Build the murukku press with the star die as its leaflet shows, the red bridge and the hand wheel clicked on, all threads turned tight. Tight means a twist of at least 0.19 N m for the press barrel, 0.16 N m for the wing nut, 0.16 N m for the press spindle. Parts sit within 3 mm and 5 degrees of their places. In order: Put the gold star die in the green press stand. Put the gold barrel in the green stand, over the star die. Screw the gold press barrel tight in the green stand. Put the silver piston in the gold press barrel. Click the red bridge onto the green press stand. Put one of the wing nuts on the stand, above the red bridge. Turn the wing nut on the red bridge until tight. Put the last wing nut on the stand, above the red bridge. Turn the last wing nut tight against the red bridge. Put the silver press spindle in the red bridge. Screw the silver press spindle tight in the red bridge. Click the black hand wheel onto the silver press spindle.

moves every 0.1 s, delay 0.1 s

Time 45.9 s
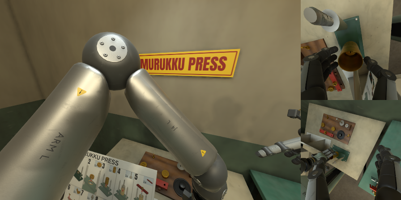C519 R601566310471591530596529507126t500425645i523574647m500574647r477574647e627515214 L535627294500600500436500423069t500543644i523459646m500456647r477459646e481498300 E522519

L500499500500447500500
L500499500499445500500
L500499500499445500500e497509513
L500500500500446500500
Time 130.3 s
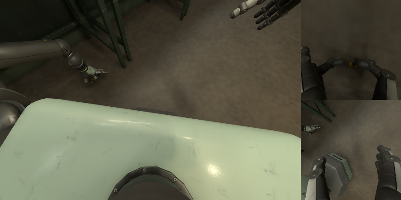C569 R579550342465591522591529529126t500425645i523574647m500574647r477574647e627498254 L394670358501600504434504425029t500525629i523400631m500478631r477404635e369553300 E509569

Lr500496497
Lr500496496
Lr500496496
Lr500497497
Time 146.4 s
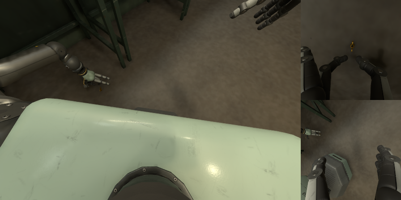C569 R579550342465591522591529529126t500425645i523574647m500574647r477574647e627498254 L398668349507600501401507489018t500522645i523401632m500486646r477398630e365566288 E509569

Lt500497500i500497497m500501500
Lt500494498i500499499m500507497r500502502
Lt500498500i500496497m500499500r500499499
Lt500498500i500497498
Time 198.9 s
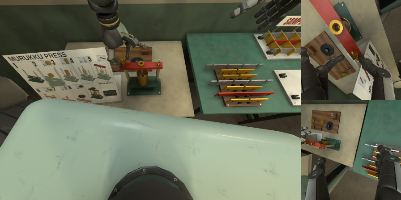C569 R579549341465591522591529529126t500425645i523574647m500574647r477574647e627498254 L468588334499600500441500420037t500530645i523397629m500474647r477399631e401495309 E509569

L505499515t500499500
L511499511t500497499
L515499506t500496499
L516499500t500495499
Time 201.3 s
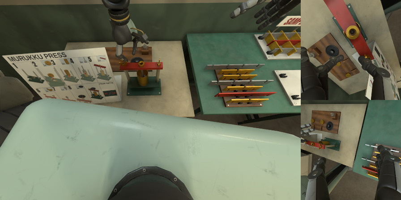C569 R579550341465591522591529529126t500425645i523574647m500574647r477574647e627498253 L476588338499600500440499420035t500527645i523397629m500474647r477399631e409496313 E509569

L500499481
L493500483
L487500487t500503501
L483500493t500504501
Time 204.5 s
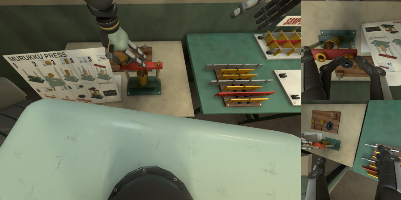C569 R579550342465591522591529529126t500425645i523574647m500574647r477574647e627498254 L468588330499600500400499507017t500519645i523403634m500484646r477402634e401494307 E509569

Lt500498500m500502500r500498498
L500499499m500503500
hold
hold
L500500499500503500500
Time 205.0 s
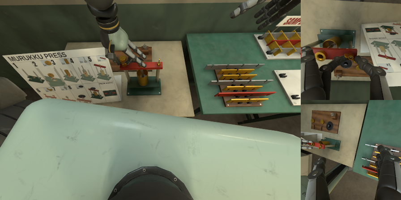C569 R579550341465591522591529529126t500425645i523574647m500574647r477574647e627498254 L468588330499600500400499503017t500519645i523403634m500484647r477404635e401494307 E509569

L500500499500506500500
L500500499500508500500r500496496
L500500499500509500500t500500499m500499499
L500500500500509500500
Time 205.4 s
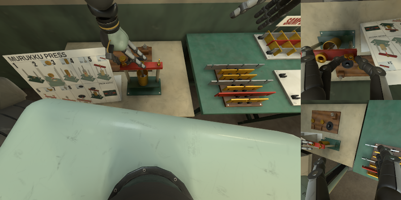C569 R579550341465591522591529529126t500425645i523574647m500574647r477574647e627498254 L468588330498600500401498512018t500520646i523403634m500484647r477404635e401494307 E509569

L499499499500499500500
hold
hold
hold
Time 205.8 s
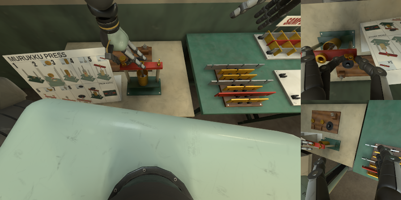C569 R579550341465591522591529529126t500425645i523574647m500574647r477574647e627498254 L468588330498600500401498512020t500520645i523403634m500482646r477404635e401494307 E509569

L500499499
L500499499500498500500i500496497r500498498
L500499499500485500500t500502500m500498500
L499498499500472500500t500506500i500496497m500493500
L499493499500480500500t500509500i500496497m500489500r500496496
L499488499500495500500t500509500r500495496e500494494
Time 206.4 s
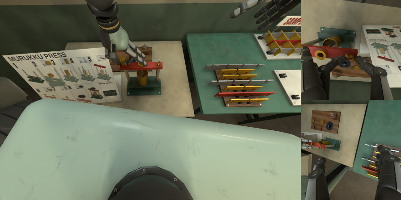C569 R579550341465591522591529529126t500425645i523574647m500574647r477574647e627498254 L468588330498600500400498491024t500522645i523400632m500480646r477406637e401495308 E509569

L500484503501496500500t500506500e502492494
L501483508501489500500e504494497
L504487526500493500500r500496497e512496505
L507495543500502500500r500496497e521498513
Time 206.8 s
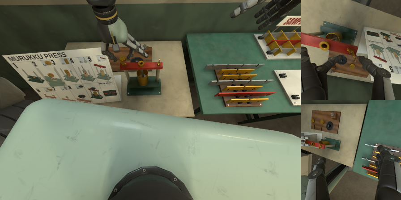C569 R579549341465591522591529529126t500425645i523574647m500574647r477574647e627498254 L469582332498600501402499478041t500530645i523398629m500472646r477404635e401492306 E509569

L510508552500506499500r500496497e528503520
L513519554500507499500r500496496
L514527551500507500500r500496496
L516533548501507500500r500497497
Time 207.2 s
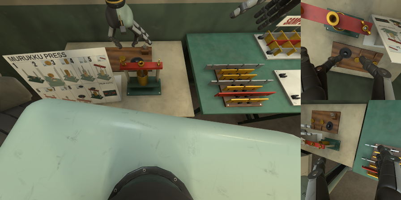C569 R579550341465591522591529529126t500425645i523574647m500574647r477574647e626498254 L473584352499600499401499484041t500531645i523398629m500471646r477400632e412493313 E509569

L516536546501506500500
L516536546502506499500
L516535546501505499500e537533525
L517534547501504499500e541539524
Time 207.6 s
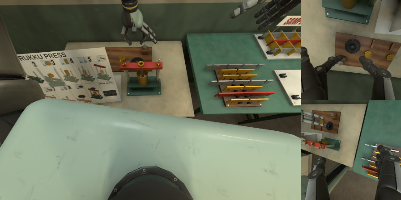C569 R579550341465591522591529529126t500425645i523574647m500574647r477574647e626498253 L481599373499600499400499493041t500531645i523398629m500471646r477398629e428503325 E509569

L517534547501503500500e546544521
L515532545501503500500
L511526536
L508518524e536533504
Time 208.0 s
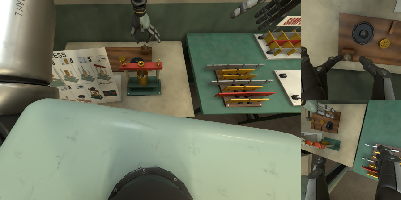C569 R579550341465591522591529529126t500425645i523574647m500574647r477574647e626498253 L488614394499600499400499498041t500531645i523398629m500471646r477398629e447520333 E509569

L504510512e522524502
L500504504
L499501501
L499501500
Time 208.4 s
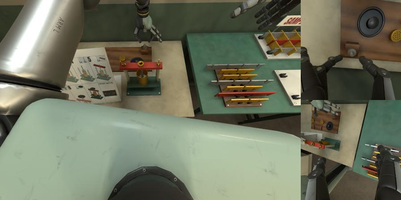C569 R579549341465591522591529529126t500425645i523574647m500574647r477574647e626498253 L491619401500600500400500498041t500531645i523398629m500471646r477398629e457529334 E509569

hold
L499500499
L499500499
hold
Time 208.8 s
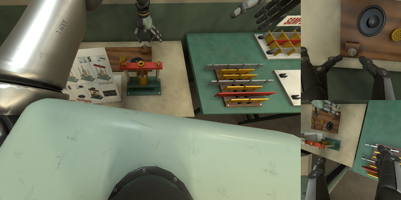C569 R579550341464591522591529529126t500425645i523574647m500574647r477574647e626498253 L491619401500600500400500499041t500531645i523398629m500471646r477398629e458530334 E509569

hold
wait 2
L498499498
hold
L498499498
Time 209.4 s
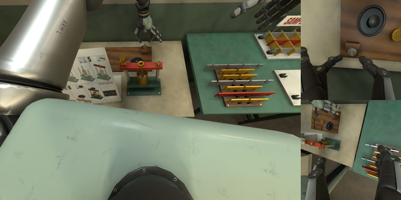C569 R579549341465591522591529529126t500425645i523574647m500574647r477574647e626498253 L491619402500600500400500499041t500531645i523398629m500471646r477398629e458530334 E509569

hold
hold
L498507498
L497515498
L496520499
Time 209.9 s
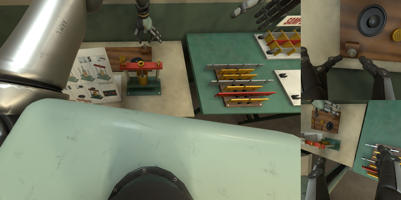C569 R579549341465591522591529529126t500425645i523574647m500574647r477574647e626498253 L491622401499600500400499499041t500531645i523398629m500471646r477398629e458531334 E509569

L497520499501500501500t500498500m500501500
L498517498t500495500m500504500
L499512498t500491500m500508501
Lt500490500m500510501
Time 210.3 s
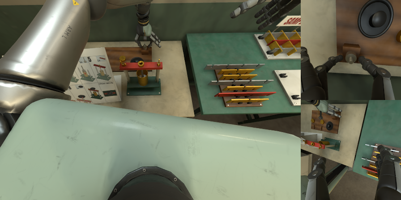C569 R579549341465591522591529529126t500425645i523574647m500574647r477574647e626498253 L490630401498600500400498499037t500528645i523398629m500473646r477398629e458536335 E509569

L498501498t500497499m500504499r500500501
Lt500492498i500504503m500511496r500504504
Lt500486495i500506505m500520491r500506505
L499499499t500483494i500506505m500524490r500508506
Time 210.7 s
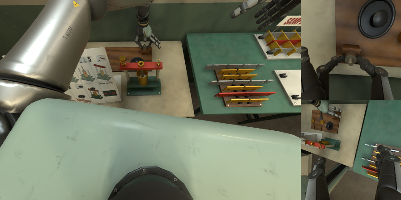C569 R579549341465591522591529529126t500425645i523574647m500574647r477574647e626498253 L490631401498600501400498499025t500522645i523400631m500479646r477399631e457537335 E509569

Li500506505r500507505
Lt500483494i500506505m500524490r500507505
L499496498i500507505r500507504
L499485498t500484494i500507504r500507504
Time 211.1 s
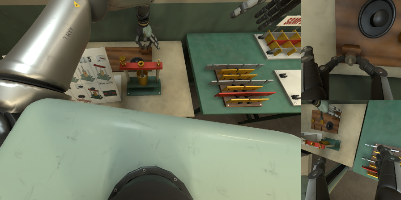C569 R579549341465591522591529529126t500425645i523574647m500574647r477574647e626498253 L490631402498600501400498499024t500521644i523406637m500479646r477408638e458537335 E509569

L498474498i500505503m500525490r500507504
L498474495500498499500i500506503r500507504
L498479489500496499500i500507504r500507504
L497476478500492500500r500507503
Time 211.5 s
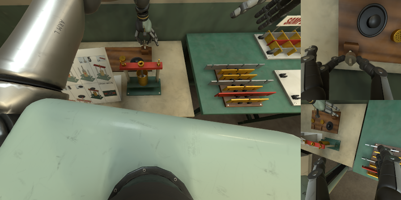C569 R579549341464591522591529529126t500425645i523574647m500574647r477574647e626498253 L490622401499600501400499497024t500521644i523415641m500479646r477417642e456531335 E509569

L496469468500488500500i500505502
L495463461500486500500e463469493
L495462457499485500500e468468490
L496463456499485500500i500502501e474467486
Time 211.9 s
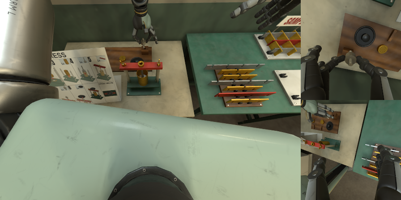C569 R579549341464591522591529529126t500425645i523574647m500574647r477574647e627498253 L488609387499600501402499479024t500521644i523421644m500479646r477423645e441520333 E509569

L497465456499484500500e478466483
L498467458499482499500e482468482
L499467460499481499500e486469481
L499470463499481500500e488476484
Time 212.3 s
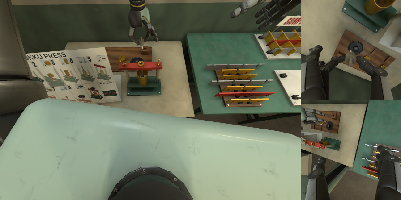C569 R579549341464591522591529529126t500425645i523574647m500574647r477574647e626498253 L487594369499600501411500455024t500521644i523422645m500479646r477423645e430505326 E509569

L500473466499482500500e491480485
L500475469499482500500e493480484
L501476470499481500500e495479483
L501478470499481500500e495481483
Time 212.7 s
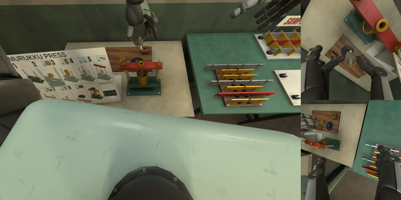C569 R579550341464591522591529529126t500425645i523574647m500574647r477574647e626498253 L487582355499600501426500432024t500521644i523423645m500479646r477423645e424495319 E509569

L501480467500482500500e493486486
L500484461500483500500e489492489
L499489457499486500500e487495491
L498496463499491500500e489498494
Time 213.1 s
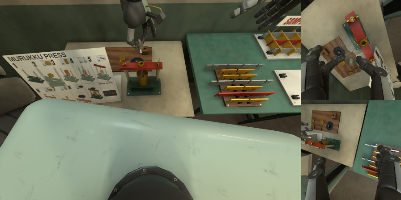C569 R579550341464591522591529529126t500425645i523574647m500574647r477574647e626498253 L488575340499600501447500415024t500521644i523423645m500479646r477423645e420488312 E509569

L498501476
L498502487
L499501494
L499500497
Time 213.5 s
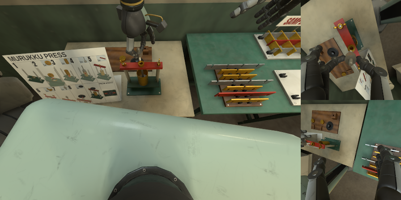C569 R579549341465591522591529529126t500425645i523574647m500574647r477574647e626498254 L487575331498600501451500413024t500521644i523423645m500479646r477423645e417488310 E509569

L499499497
L499499497
hold
hold
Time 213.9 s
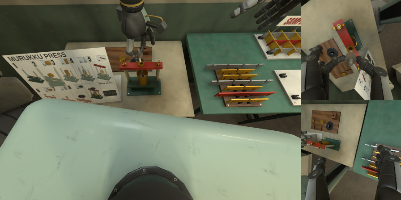C569 R579549341465591522591529529126t500425645i523574647m500574647r477574647e626498254 L487575330498600500451500413024t500521644i523423645m500479646r477423645e417488310 E509569

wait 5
L500500499500500499500
L501502498
L501503498500501499500
L501504499
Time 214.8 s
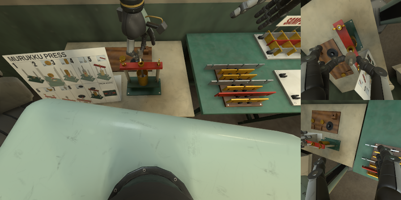C569 R579549341465591522591529529126t500425645i523574647m500574647r477574647e626498254 L488576330499600500451500413024t500521644i523423645m500479646r477423645e416488311 E509569

L500505499500500499500
L499505499
L499504499
L499504499
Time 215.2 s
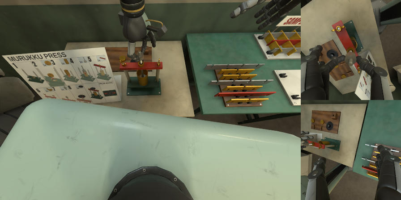C569 R579549341465591522591529529126t500425645i523574647m500574647r477574647e626498254 L488578330500600500450500413024t500521644i523423645m500479646r477423645e416490312 E509569

L499504499m500524491
L499504499
L499504499
L499499499
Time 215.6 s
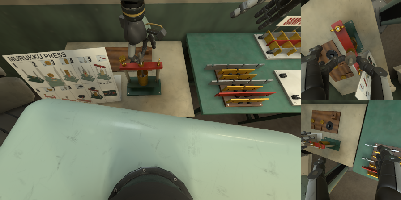C569 R579549341465591522591529529126t500425645i523574647m500574647r477574647e626498254 L488580330500600500450500413024t500521644i523423645m500479646r477423645e416491313 E509569

hold
hold
hold
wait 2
L498499499501524500500
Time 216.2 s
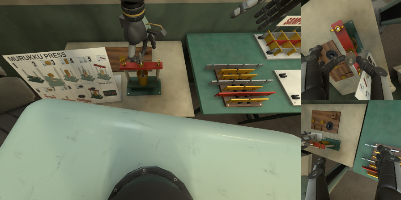C569 R579549341465591522591529529126t500425645i523574647m500574647r477574647e626498254 L488580330500600500451500413024t500521644i523423645m500479646r477423645e416491313 E509569

L498500500501549500500t500485494m500522491e502495496
L498500500501558500500t500486495m500521492
L498499500501558500500m500520493e503493495
L498500500501559501500t500487495
